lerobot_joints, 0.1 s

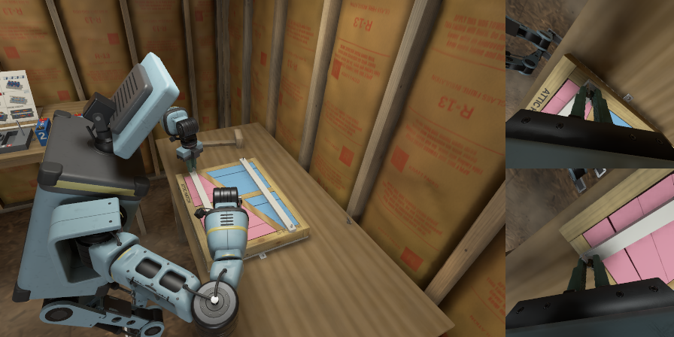R joints 111 56 -80 129 90 -96 93, 394 -230 80, 0 0 -100, 35 94 0, 14. L joints 109 57 -78 129 90 -97 10, 393 234 79, 0 0 -100, 88 47 0, 14. Torso joints 402. Base. Camera 202 -805 843, 35 73 -59, 91 -40 4
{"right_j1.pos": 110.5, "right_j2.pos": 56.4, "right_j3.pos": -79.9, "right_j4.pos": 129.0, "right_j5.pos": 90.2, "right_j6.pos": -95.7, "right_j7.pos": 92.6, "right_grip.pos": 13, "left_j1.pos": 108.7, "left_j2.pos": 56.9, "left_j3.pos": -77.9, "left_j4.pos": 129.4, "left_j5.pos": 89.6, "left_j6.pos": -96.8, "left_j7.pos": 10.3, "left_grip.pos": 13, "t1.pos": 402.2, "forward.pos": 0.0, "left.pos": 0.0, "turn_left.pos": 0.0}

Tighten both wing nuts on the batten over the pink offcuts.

{"right_j1.pos": 110.5, "right_j2.pos": 56.5, "right_j3.pos": -79.9, "right_j4.pos": 129.1, "right_j5.pos": 90.2, "right_j6.pos": -95.7, "right_j7.pos": 93.5, "right_grip.pos": 7, "left_j1.pos": 108.4, "left_j2.pos": 57.0, "left_j3.pos": -77.5, "left_j4.pos": 129.4, "left_j5.pos": 89.6, "left_j6.pos": -96.9, "left_j7.pos": 0.9, "left_grip.pos": 7, "t1.pos": 402.2, "forward.pos": -0.1, "left.pos": -0.1, "turn_left.pos": 0.0}
